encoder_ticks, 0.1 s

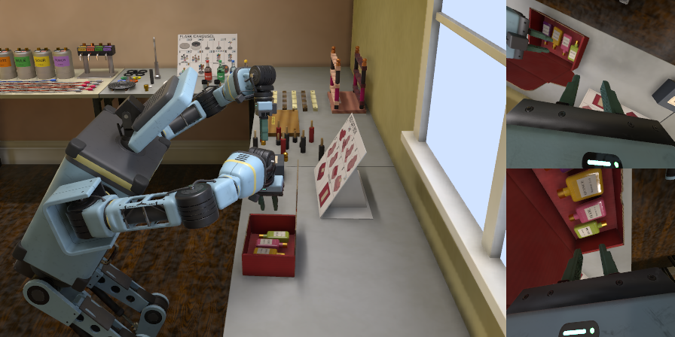R joints 137 17 -95 85 106 -69 -17, 561 26 160, 10 34 -93, -99 12 -6, 31. L joints 144 44 -78 84 -66 106 -121, 535 237 319, 3 -26 -96, -18 95 -26, 40. Torso joints 315. Base. Camera 645 -1529 1010, -8 91 -42, 100 8 -2
3611,2237,965,3014,3255,1260,1859,31,3691,2546,1164,3001,1295,3251,677,40,315,0,0,2048

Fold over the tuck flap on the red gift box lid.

3652,2251,996,3031,3236,1277,1945,0,3690,2512,1159,2932,1319,3258,749,40,315,0,0,2048
